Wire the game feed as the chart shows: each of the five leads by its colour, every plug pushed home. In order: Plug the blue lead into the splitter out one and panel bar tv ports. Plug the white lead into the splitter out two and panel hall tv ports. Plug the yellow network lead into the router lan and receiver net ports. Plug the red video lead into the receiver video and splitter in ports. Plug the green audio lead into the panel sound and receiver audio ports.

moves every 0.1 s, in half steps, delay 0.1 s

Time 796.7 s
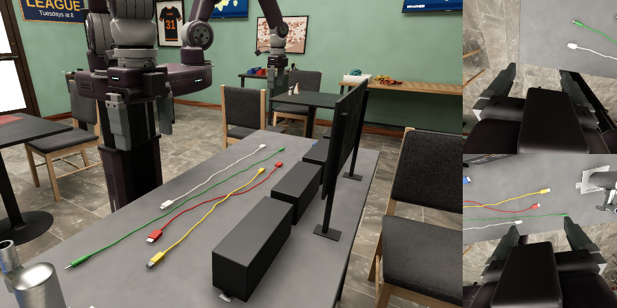C522 R460547370500600500449500414090e440437411 L549552566499600500449499414094e511439549

R512508510500510500460 L509508495500490500460
R520516518500518500500 L516514492500482500472
R529524525500526500500 L524520489500476500500
R538530533500532500500 L529528485499470498500
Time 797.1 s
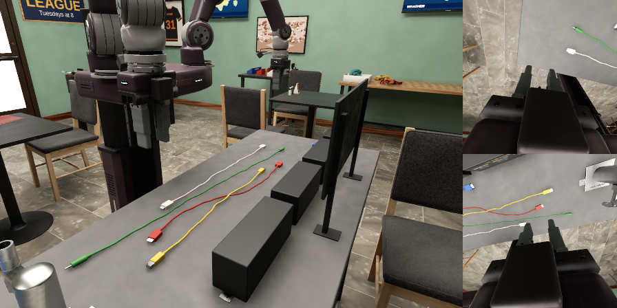C522 R464550373499600500441499420034e442437411 L552554565499600500457499410033e513441549

R542534538500536500500 L534530483499464498500
R543536539499536498500 L534532483499462498500
R545536539499536498500 L533532481499464498500
R545536539501536497500 L533530481499464498500
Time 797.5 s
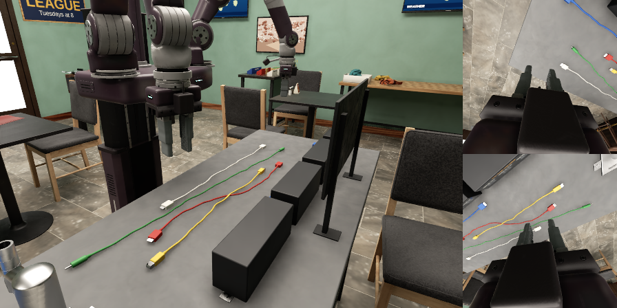C522 R474558381499600499422499438034e449441411 L560561561499600500482500402033e520447548

R545536539501538497500 L534530483499464498500
R544536537499538498500 L534532483499464498500
R544534537499538498500 L533532481499464498500
R544534537501538497500 L533530481499462498500
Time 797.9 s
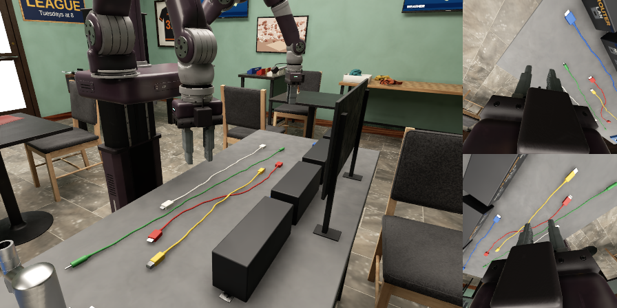C522 R484566389499600499408499462034e458447412 L568569557499600500509500400033e527454547

R541534536501538497500 L532528484499464498500
R539532535499536498500 L530528484500464500500
R539532535499536498500 L530528482500464500500
R541532534501538497500 L530528482499464498500
